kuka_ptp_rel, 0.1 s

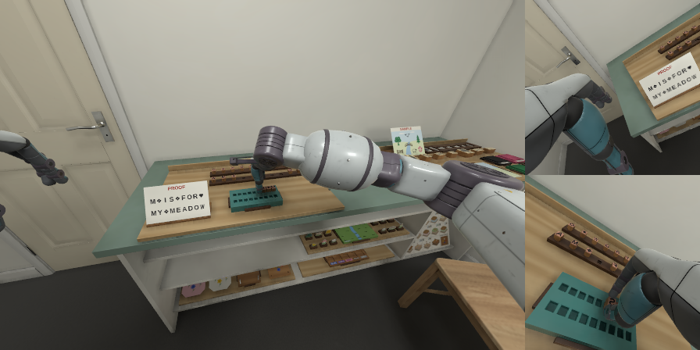R joints 114 47 -76 113 44 -85 72, 800 -159 869, 9 -1 -100, 98 -16 9, 6, tips 22 40 153, 24 75 155, 9 56 78. L joints 103 69 -36 126 73 -97 47, 636 333 1045, 0 0 -100, -100 0 0, 119, tips 22 14 152, 30 -130 154, 6 -130 154. Torso joints 280. Base. Head -16 31. Camera 264 -24 1252, 82 -23 -52, -27 -96 0

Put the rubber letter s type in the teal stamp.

R: GRIP(0.0)
